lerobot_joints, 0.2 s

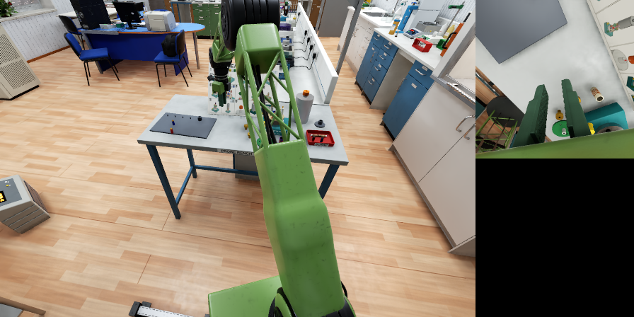R joints -2 45 76 0 58 -49, 998 34 139, 0 -1 -100, 78 -63 0, 22. Torso joints 633. Base. Camera 21 176 679, 71 -16 -69, -22 -97 0
{"j1.pos": -2.2, "j2.pos": 45.4, "j3.pos": 76.4, "j4.pos": -0.4, "j5.pos": 58.3, "j6.pos": -48.8, "grip.pos": 21, "t1.pos": 632.7, "forward.pos": 0.0, "left.pos": 0.0, "turn_left.pos": 0.0}

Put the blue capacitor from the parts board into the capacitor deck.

{"j1.pos": -4.9, "j2.pos": 47.1, "j3.pos": 73.8, "j4.pos": 0.2, "j5.pos": 59.1, "j6.pos": -44.8, "grip.pos": 21, "t1.pos": 632.7, "forward.pos": 0.0, "left.pos": -0.2, "turn_left.pos": 0.0}
